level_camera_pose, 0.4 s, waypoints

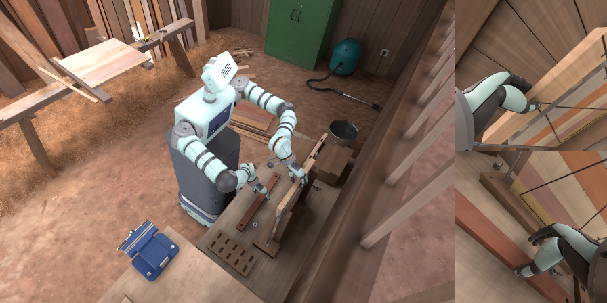R 187 1226 691, 0 100 0, 81 0 -59, 58, tips 12 4 105, 18 74 106, 4 75 105. L 299 934 591, 8 99 -7, -82 11 56, 17, tips 12 -32 104, 18 -62 105, 3 -63 105. Base. Camera 1286, 0 77 64, 100 0 0
R547807423500600500581500441058t500500500i500500500m500500500 L575734398508599493418511556017t500500500i500500500m500500500 B500500500

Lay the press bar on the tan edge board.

R547818423500600500581500442058t500501500 L575733398508599493418511556002t500486495i500507499m500507498
